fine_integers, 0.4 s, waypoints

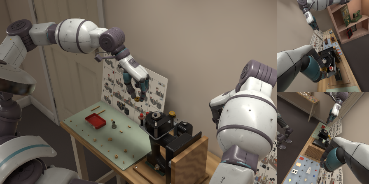R 675 -410 1178, -2 -17 -99, 11 98 -17, 0, tips 21 49 152, 25 66 155, 9 55 85. L 645 -6 1138, 0 -3 -100, -27 96 -3, 7, tips 21 -40 153, 23 -77 155, 9 -56 79. Base. Camera -111 -908 1948, 53 63 -56, 75 -67 -4
67548,-41050,117836,-1792,-31122,2618,0,2097,4903,15207,2523,6575,15481,866,5457,8504,64471,-577,113760,4340,-31094,442,662,2144,-3950,15326,2337,-7730,15530,865,-5575,7877,0,0,0

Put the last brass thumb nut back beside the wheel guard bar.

67565,-41073,117882,-1796,-31131,2606,0,2111,5126,15166,2615,6342,15419,867,5432,8550,63223,-9567,113439,4408,-31112,515,0,2239,-5366,14876,2563,-6236,15100,862,-5493,7934,45,-31,-6
